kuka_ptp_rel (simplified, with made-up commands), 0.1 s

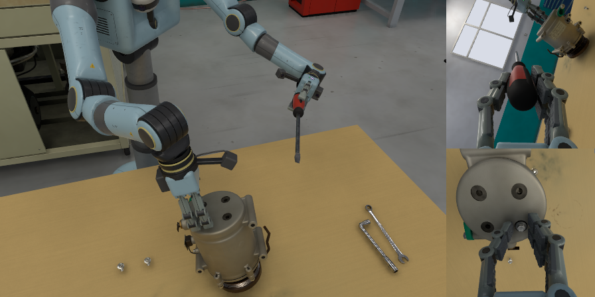R joints 48 37 63 34 -99 132, 596 -541 226, 27 4 -96, 52 -85 11, 23. L joints 55 -9 21 97 -78 -4, 639 -83 253, 11 -98 14, -22 -17 -96, 30. Torso joints 461. Camera 851 -938 824, -35 67 -65, 88 47 1

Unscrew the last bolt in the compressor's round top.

R: GRIP(6.8)
L: PTP_REL {A1 -0.03, A2 -0.01, A3 0.06, A4 -0.02, A5 0.01, A6 0.03}
L: GRIP(1.0)
